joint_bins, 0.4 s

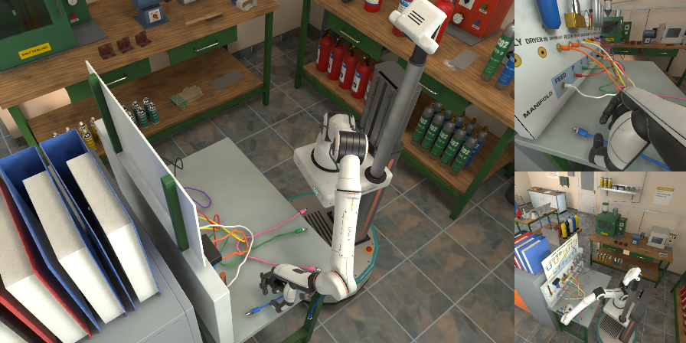R joints -61 50 79 157 -89 24, 554 450 41, 56 8 -83, 15 -99 1, 11, tips 24 44 155, 25 91 157, 9 61 105, -14 57 94, -30 55 85. Torso joints 540. Base. Camera 831 952 1409, -26 -58 -77, -92 39 1

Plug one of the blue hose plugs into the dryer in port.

128 130 126 127 129 128 21 128 128 128 128 128 128 128 128 128 128 128 128 128 128 128 128 128 128 128
